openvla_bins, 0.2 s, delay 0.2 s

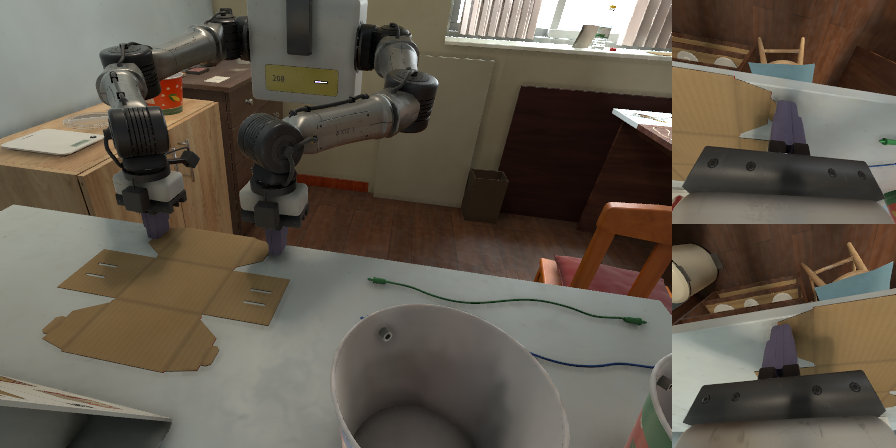R -312 6 681, -7 85 52, 98 16 -13, 0. L -97 32 646, -2 86 52, 98 11 -16, 0. Base. Camera 1250, 5 -85 -52

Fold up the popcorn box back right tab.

128 128 128 128 128 128 2 125 128 129 128 128 128 0 128 128 128
